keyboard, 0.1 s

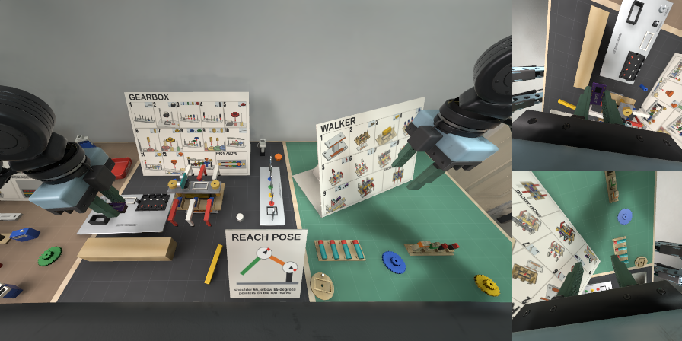R 330 285 239, 0 100 0, 0 0 -100, 52. L -306 330 184, 0 100 0, -8 0 100, 21. Base. Head 0 49. Camera 1306, 0 76 66, 100 0 0

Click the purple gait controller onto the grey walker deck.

L> d18 w14 x10
